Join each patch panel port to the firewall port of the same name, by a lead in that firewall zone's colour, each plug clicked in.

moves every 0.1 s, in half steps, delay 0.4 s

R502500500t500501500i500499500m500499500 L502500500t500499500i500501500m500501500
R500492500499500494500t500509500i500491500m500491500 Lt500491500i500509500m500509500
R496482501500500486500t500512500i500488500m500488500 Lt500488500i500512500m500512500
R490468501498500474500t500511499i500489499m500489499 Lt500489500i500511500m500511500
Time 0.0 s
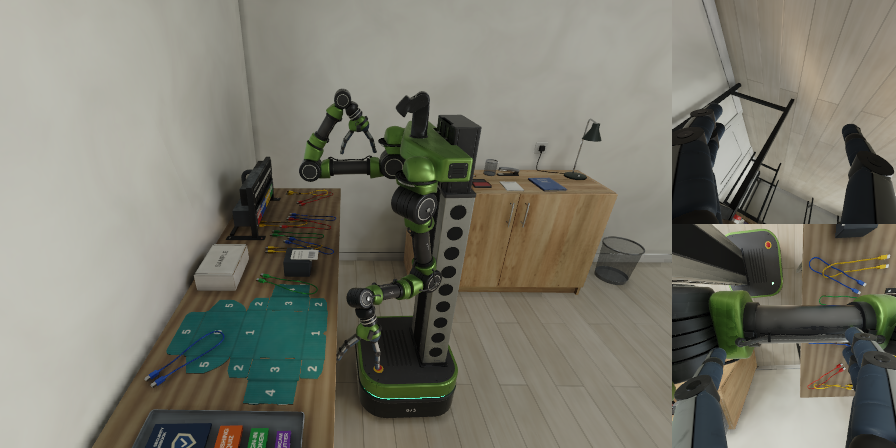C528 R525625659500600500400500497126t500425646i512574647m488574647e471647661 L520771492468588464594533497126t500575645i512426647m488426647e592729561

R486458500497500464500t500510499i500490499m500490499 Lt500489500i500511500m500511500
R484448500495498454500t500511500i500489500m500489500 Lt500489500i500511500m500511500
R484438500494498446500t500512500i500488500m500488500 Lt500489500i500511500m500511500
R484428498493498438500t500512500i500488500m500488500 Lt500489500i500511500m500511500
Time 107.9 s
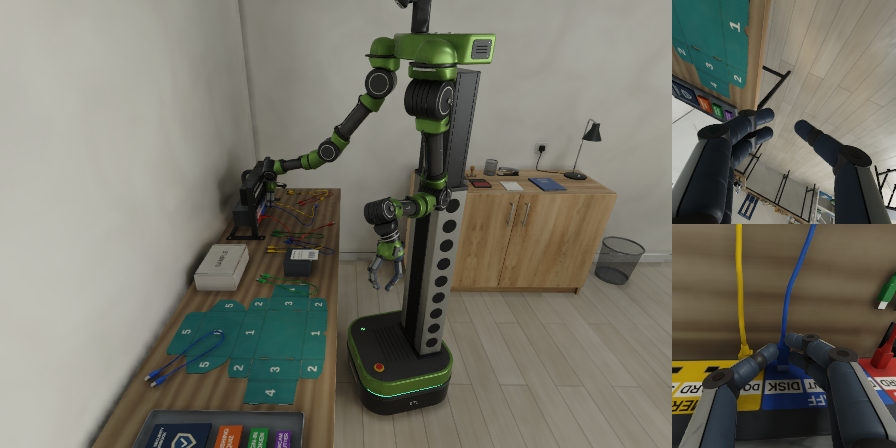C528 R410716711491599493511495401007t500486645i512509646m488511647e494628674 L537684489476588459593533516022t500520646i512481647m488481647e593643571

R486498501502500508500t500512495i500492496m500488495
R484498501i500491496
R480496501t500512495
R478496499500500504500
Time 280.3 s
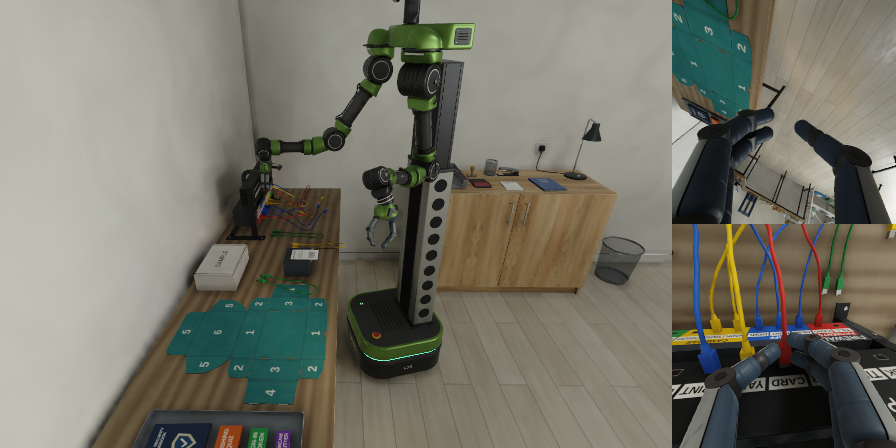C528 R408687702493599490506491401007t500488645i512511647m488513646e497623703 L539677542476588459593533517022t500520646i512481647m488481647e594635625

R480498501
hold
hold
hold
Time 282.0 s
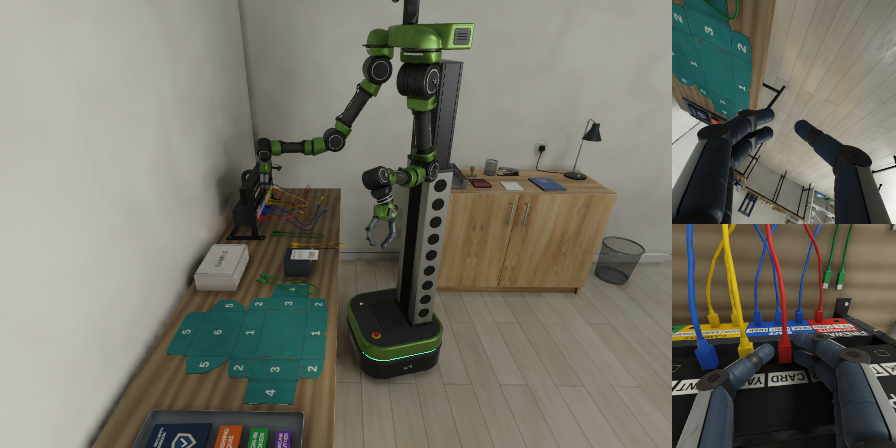C528 R407687701491599490507491401022t500480645i512519647m488519646e498624703 L539677542476588459593533517022t500520646i512481647m488481647e594635625

hold
R512478503500502500500
R524458506500506500500
R549442513496518500500
R573442521494532500500
R602464535492548499500
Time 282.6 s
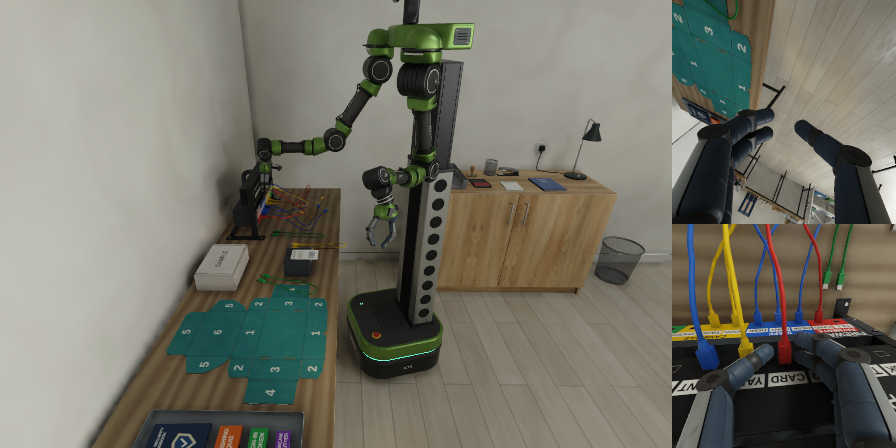C528 R407687701491599490507491401022t500480645i512519647m488519647e498624703 L539677542476588459593533517022t500520646i512481647m488481647e594635625

R617490550492558499500
R622516569492562501500
R616532584492564505500
R608540596493562508500
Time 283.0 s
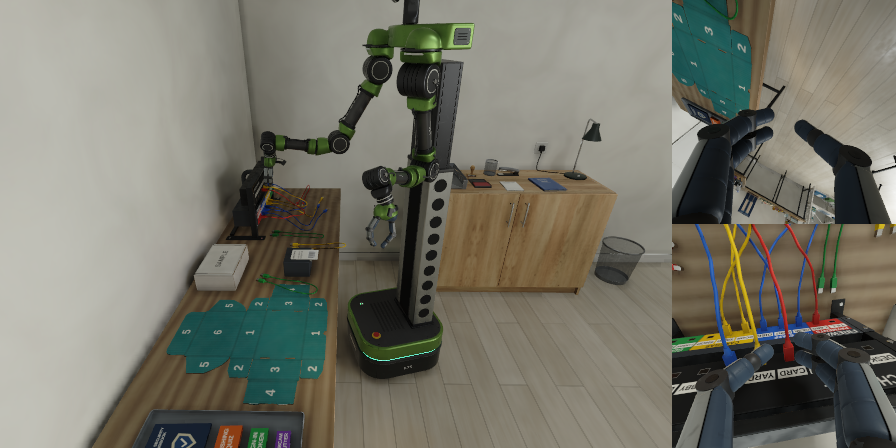C528 R415679704489599490496489401022t500480645i512519647m488519647e504627704 L539677542476588459593533517022t500520646i512481647m488481647e594635625

R599544605493562508500
R591546610496562506500
R586548612496564506500
R584548614498564502500
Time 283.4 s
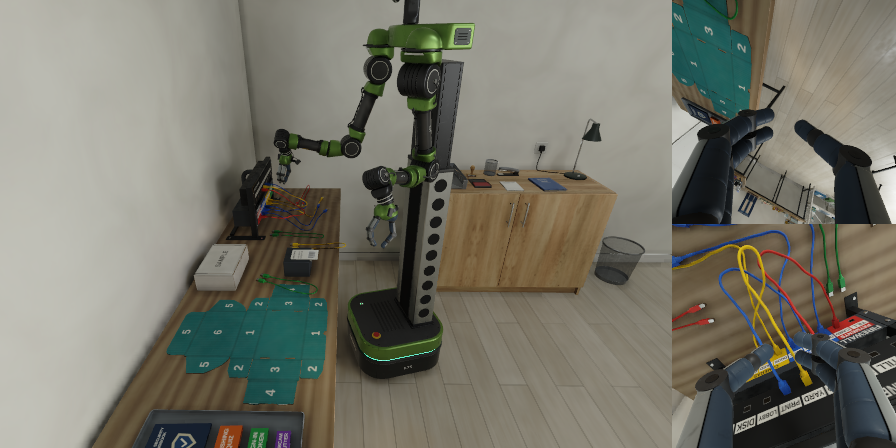C528 R433681714484598489463484408022t500480645i512519647m488519647e519634709 L539677542476588459593533517022t500520646i512481647m488481647e594635625

R584548612498566502500
R584548614500566498500
R584548614500566498500
R582548614500566496500
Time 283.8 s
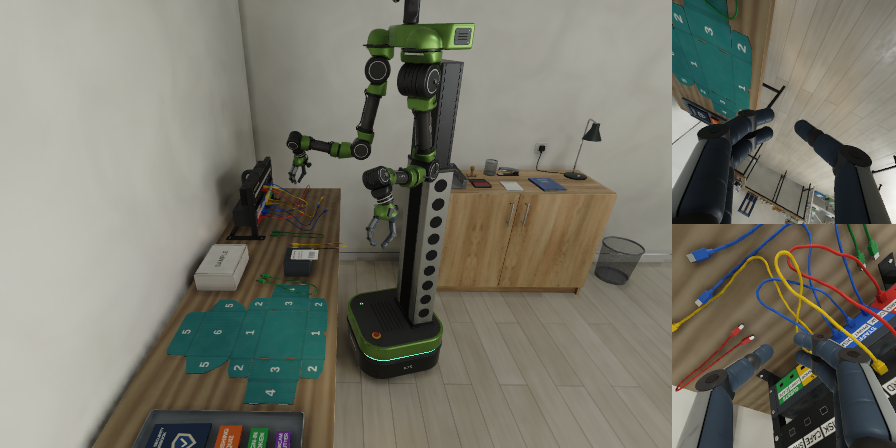C528 R447689732477597493435479427022t500480645i512519647m488519647e532638713 L539677542476588459593533517022t500520646i512481647m488481647e594635625

R582548614500566494500
R582552612501568492500
R579556608503568490500
R568562593501566488500
